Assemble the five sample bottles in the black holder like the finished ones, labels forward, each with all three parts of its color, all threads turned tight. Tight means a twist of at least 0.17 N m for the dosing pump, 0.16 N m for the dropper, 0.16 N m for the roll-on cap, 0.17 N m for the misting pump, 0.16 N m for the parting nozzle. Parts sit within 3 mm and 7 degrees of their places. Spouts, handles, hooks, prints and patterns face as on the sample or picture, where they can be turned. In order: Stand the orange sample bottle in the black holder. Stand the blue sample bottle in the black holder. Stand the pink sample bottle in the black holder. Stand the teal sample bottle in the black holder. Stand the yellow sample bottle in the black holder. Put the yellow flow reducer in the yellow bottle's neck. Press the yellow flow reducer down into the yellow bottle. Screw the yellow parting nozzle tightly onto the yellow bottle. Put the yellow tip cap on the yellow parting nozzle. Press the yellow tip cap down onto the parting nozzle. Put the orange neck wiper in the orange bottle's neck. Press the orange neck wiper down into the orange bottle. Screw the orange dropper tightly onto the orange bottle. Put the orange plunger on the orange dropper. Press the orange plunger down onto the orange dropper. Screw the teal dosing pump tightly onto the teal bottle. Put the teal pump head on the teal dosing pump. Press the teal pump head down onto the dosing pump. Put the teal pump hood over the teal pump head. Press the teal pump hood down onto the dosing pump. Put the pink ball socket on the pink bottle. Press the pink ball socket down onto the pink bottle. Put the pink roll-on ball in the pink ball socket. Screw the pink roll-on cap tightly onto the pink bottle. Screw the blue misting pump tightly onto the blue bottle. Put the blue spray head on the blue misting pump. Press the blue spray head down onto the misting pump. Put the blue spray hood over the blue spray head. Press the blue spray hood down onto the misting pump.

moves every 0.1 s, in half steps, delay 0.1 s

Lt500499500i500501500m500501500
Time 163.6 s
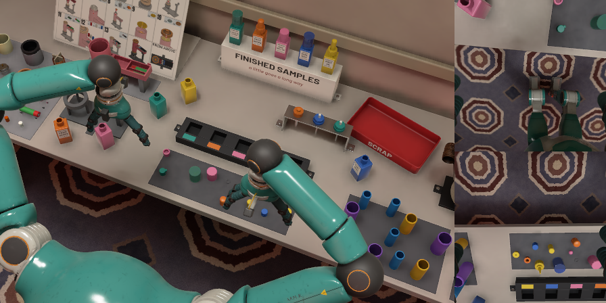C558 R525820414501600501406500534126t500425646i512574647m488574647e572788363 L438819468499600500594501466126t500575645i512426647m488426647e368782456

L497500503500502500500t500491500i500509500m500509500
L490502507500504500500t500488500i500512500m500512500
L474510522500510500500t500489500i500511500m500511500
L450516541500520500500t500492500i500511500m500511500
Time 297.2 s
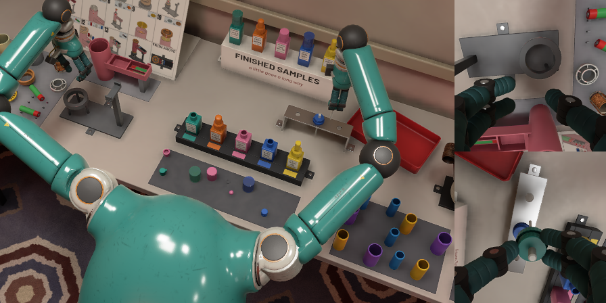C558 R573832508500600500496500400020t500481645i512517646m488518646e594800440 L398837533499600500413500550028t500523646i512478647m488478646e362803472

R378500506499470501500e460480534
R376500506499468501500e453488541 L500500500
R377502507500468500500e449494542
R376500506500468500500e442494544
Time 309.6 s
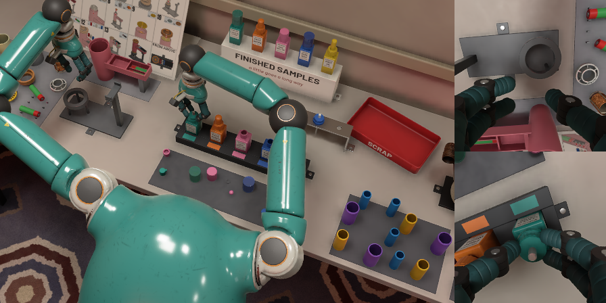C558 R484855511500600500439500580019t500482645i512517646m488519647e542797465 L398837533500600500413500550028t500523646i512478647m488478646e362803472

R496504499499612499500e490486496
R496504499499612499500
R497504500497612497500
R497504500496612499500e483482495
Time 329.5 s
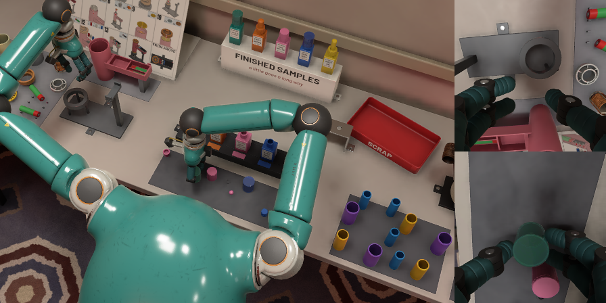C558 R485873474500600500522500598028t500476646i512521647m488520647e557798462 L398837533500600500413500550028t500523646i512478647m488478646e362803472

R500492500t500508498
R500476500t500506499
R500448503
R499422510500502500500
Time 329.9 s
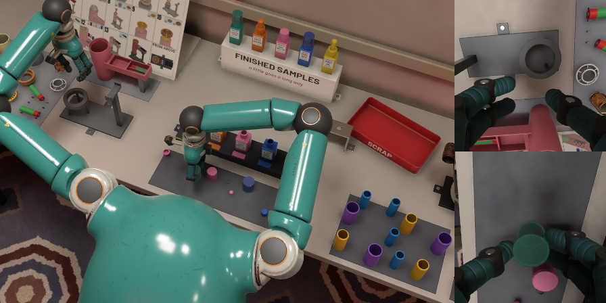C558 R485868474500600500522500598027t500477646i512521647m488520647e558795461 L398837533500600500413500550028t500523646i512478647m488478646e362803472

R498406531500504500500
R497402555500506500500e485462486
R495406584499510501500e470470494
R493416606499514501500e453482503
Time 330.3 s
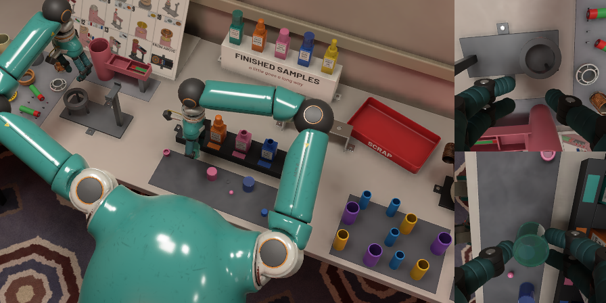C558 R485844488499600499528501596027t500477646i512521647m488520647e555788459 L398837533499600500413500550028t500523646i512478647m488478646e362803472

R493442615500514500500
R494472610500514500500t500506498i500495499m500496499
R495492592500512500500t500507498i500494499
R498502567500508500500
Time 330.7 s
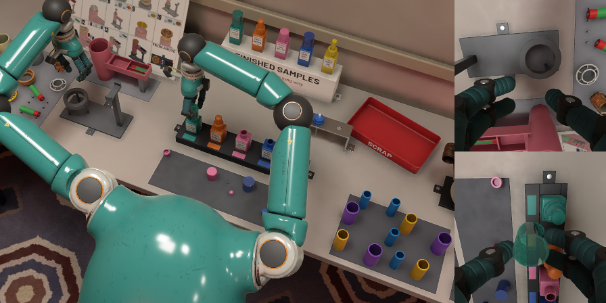C558 R484838508499600498536503593026t500478646i512521647m488520647e542790462 L398837533499600500413500550028t500523646i512478647m488478646e362803472

R500510538501504499500
R499516516
R499512504503502500500i500493498
hold
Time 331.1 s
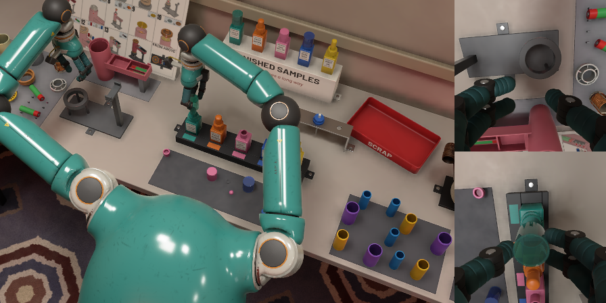C558 R484841513499600499539502592026t500478646i512521647m488520647e538793463 L398837533499600500413500550028t500523646i512478647m488478646e362803472

hold
R501502499
R501504499501500501500
R501508499
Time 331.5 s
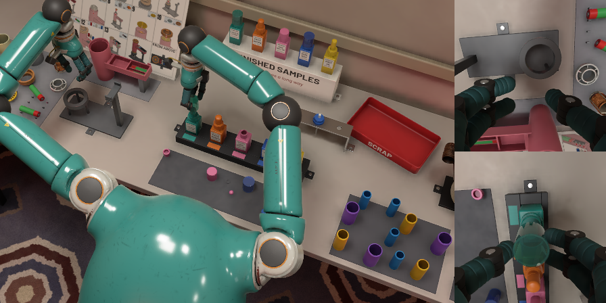C558 R484841513499600499539501592026t500478646i512521647m488520647e539793463 L398837533500600500413500550028t500523646i512478647m488478646e362803472

R500510497501500501500
R499516499
R500520500
R500524500
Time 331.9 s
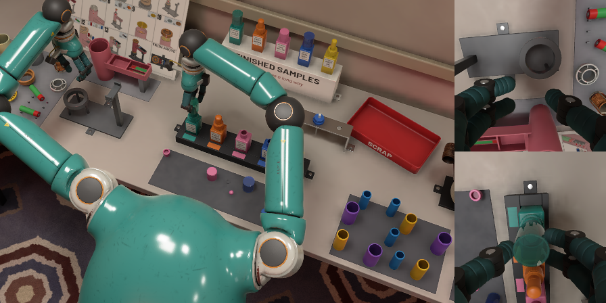C558 R484845512498600500539501592026t500478646i512521647m488520647e541794464 L398837533500600500413500550028t500523646i512478647m488478646e362803472

R500524500e504504501
R500524500
R500520500
R500516500
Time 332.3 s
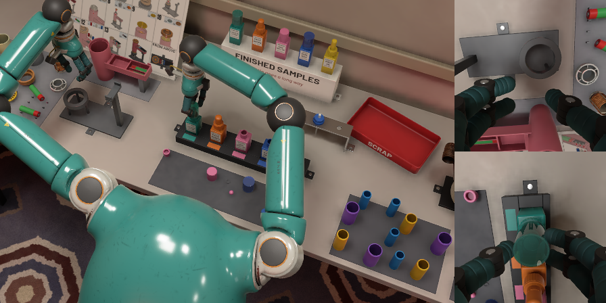C558 R484849512498600500539501592026t500478646i512521647m488520647e541796464 L398837533500600500413500550028t500523646i512478647m488478646e362803472

R500510500
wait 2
R500500500t500505499i500495499
R500498500t500502500i500498500m500499500
Rt500499500i500501500m500501500
R500502500t500498500i500502500m500502500
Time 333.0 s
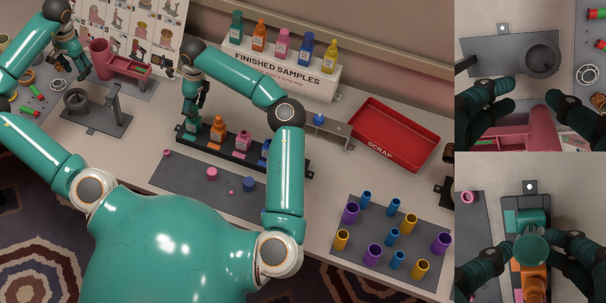C558 R484850512498600500539501592028t500477646i512522647m488521647e542796465 L398837533500600500413500550028t500523646i512478647m488478646e362803472

R500510500501500499500t500497500i500503500m500504500
R501522501t500496500i500504500m500505500
R501542501500500497500t500489500i500512500m500512500
R499560501t500482500i500519500m500519500
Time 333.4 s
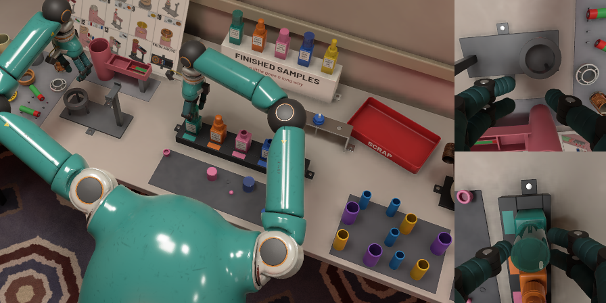C558 R484855513499600500539500592038t500471646i512527647m488526647e542798465 L398837533500600500413500550028t500523646i512478647m488478646e362803472

R497570500t500476499i500524499m500525499
R500568500t500475499i500526499m500526499e503528508
R501554499e503520506
R501540499m500511500e502514504
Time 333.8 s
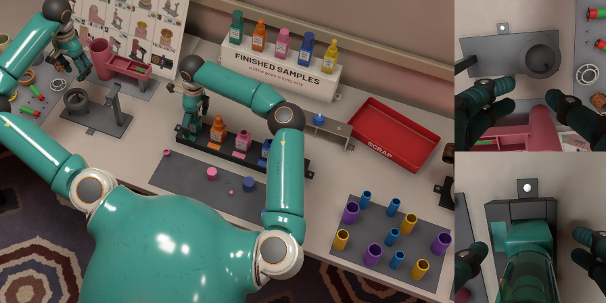C558 R484869513500600500538500592093t500444646i512555647m488554646e543805467 L398837533500600500413500550028t500523646i512478647m488478646e362803472

R500530500500500500500t500496500m500504500e502516504
R500524500i500501500e499514504
R500526500
R501532499
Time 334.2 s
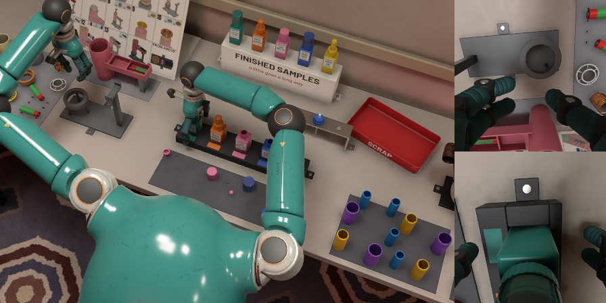C558 R484872513499600501539499592101t500440645i512558647m488558646e543806468 L398837532500600500413500550028t500523646i512478647m488478646e362803472

R501536499
R501536499
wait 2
R501526499
R501512499
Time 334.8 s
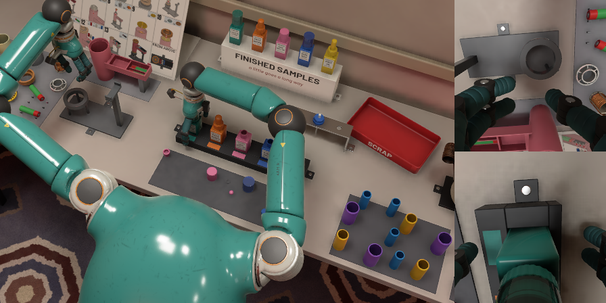C558 R484872513499600501539499592101t500440645i512558647m488558646e543807468 L398837532499600500413500550028t500523646i512478647m488478646e362803472

R501480499
R501440499t500506500i500496500m500495500
R500406500t500513500i500488500m500488500e493452487
R499398499500498500500m500488500e485448486
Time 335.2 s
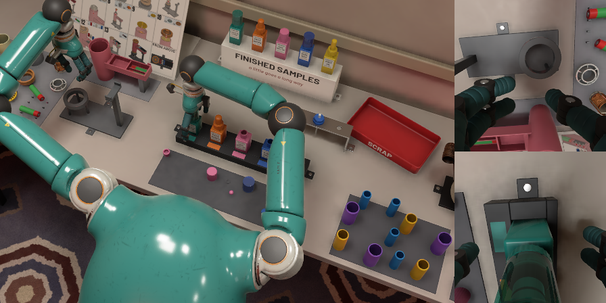C558 R484861513500600500539500592092t500445646i512554647m488554646e542801466 L398837533500600500413500550028t500523646i512478647m488478646e362803472

R496398496500490500500t500508500i500488500m500488500e484452485
R491404492500482500500t500504500i500488500m500488500e481458485
R483418483500468500500t500503500i500488500m500488500e478462485
R475440474500454500500t500505500i500488500m500488500
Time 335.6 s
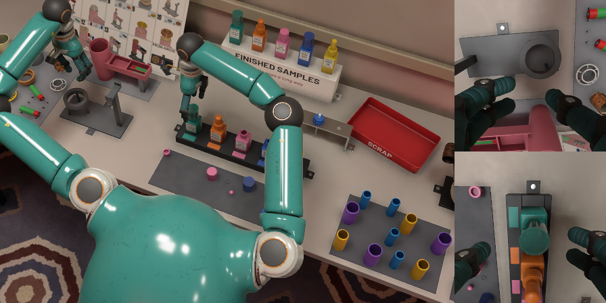C558 R482841511500600500525500597069t500454646i512540647m488539646e539792463 L398837533499600500413500550028t500523646i512478647m488478646e362803472

R469480468500444500500t500508500i500488500m500488500
R467522466500438500500t500509500i500488500m500488500
R462558464500434500500t500512500i500489500m500490500
R461580463500434500500t500512500i500495500m500495500
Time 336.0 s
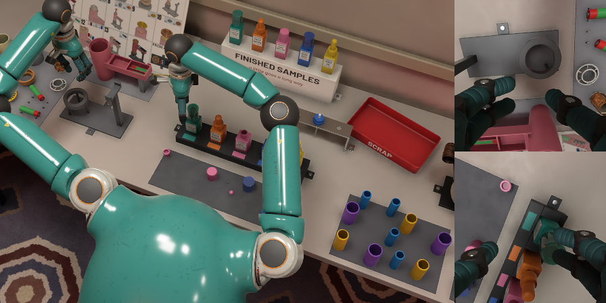C558 R473846502500600500474500597042t500465646i512525647m488525647e537794464 L398837533500600500413500550028t500523646i512478647m488478646e362803472

R464590463500436500500t500512500i500496500m500496500e496542516
R467590466499440501500t500502500i500497500e495544514
R471586472499450501500t500503499i500494499m500495499e493546513
R478582479501462501500t500501500i500499500m500499500e492540512
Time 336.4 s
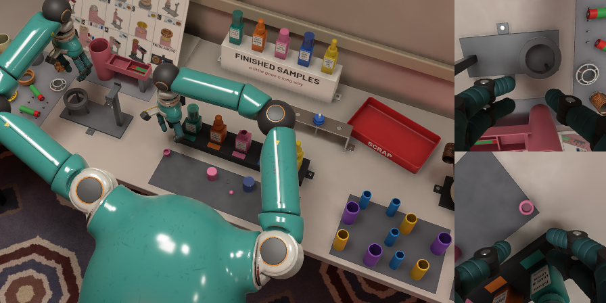C558 R467863496500600500440500580033t500472646i512522647m488522646e535803467 L398837533499600500413500550028t500523646i512478647m488478646e362803472

R487558488501478501500t500506499i500498499m500498499
R494530492500490500500t500503500i500502500m500502500
R500512497i500500499m500499500
R500504500t500501501i500502501m500502501
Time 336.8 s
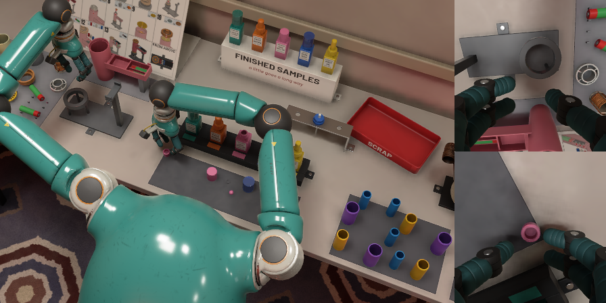C558 R465871494500600500431500573028t500476645i512521646m488521646e535807468 L398837533500600500413500550028t500523646i512478647m488478646e362803472

hold
Rt500501500
hold
R500506500
R500512500
R500520500
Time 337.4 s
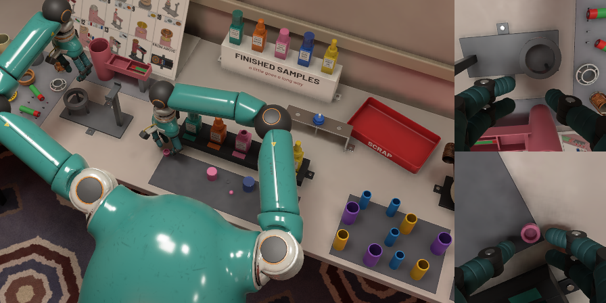C558 R465872494500600500432500573028t500477645i512522647m488522647e535808468 L398837533500600500413500550028t500523646i512478647m488478646e362803472

R499524499t500504500i500495500m500495500
R499520499t500505500i500494500
R500510500i500494500m500495500
Rt500501499i500498499m500498499
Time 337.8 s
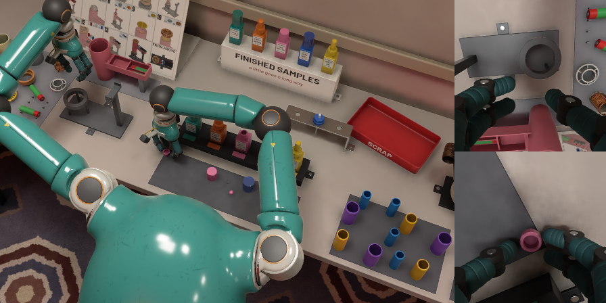C558 R465876494500600500432500573021t500481645i512518647m488518647e534811469 L398837533500600500413500550028t500523646i512478647m488478646e362803472

Rt500503499i500497499m500497499
R500500500t500501500m500499500
Rt500502500i500497500m500498500
hold
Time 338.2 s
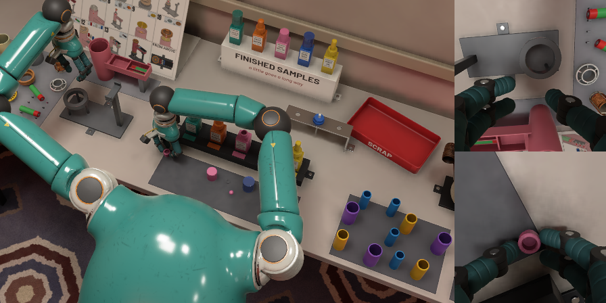C558 R465877494500600500432500573017t500482645i512516646m488516646e535811469 L398837533500600500413500550028t500523646i512478647m488478646e362803472

hold
R500490500t500502500i500497499
R500476500
R501448501500498500500t500503499m500499500
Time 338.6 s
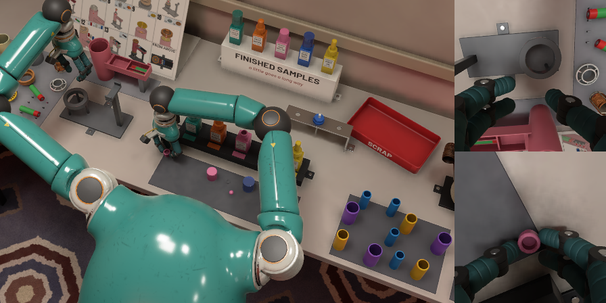C558 R465875494500600500432500573016t500482645i512516647m488515646e535809469 L398837533500600500413500550028t500523646i512478647m488478646e362803472

R507422501500494500500
R527406504500484500500i500497499e525448485
R552400506499472501500
R582402509499452501500
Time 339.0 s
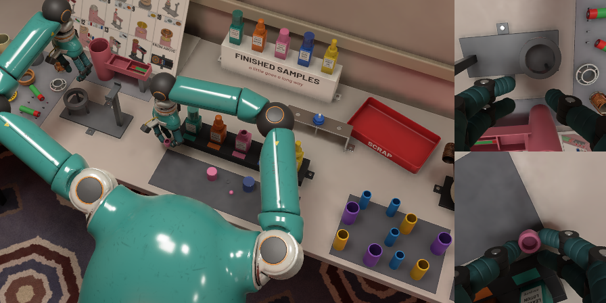C558 R469858495500600500425500567015t500483645i512516647m488514646e540800466 L398837533500600500413500550028t500523646i512478647m488478646e362803472

R602412511500436500500
R615436513500424500500e589486479
R616464511500416500500e589502479
R616488511500416500500e587514478
